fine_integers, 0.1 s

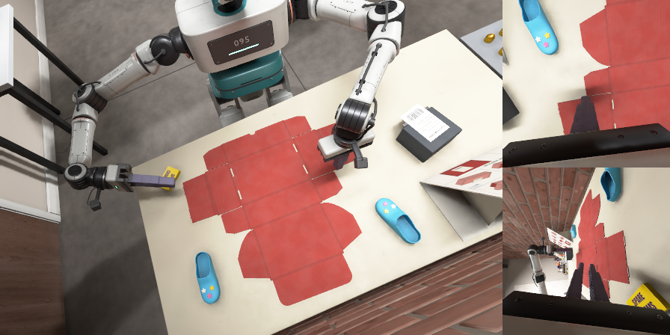R 467 -340 942, 26 90 -35, -17 -31 -94, 14. L 562 156 896, 0 -1 -100, 5 -100 0, 0. Base. Camera 846 -60 1673, -42 -4 -91, 27 95 -17
46713,-34003,94227,-18942,3451,-1331,1353,56216,15601,89556,31356,846,-76,0,0,0,0

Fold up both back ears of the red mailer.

52366,-30273,92652,-18355,2902,-1117,0,58101,18257,88056,31399,874,-5,8,-9,2,1
